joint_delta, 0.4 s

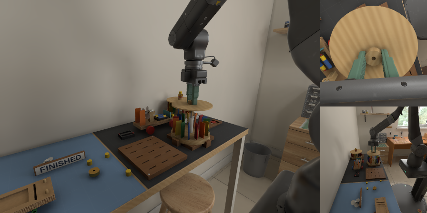R joints 10 31 93 -1 56 100, 492 -143 965, 0 -1 -100, -95 33 0, 27. Torso joints 458. Base. Camera 93 339 1117, 75 -60 -28, -63 -78 0

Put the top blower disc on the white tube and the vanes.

R498508504497492504474 B500500500
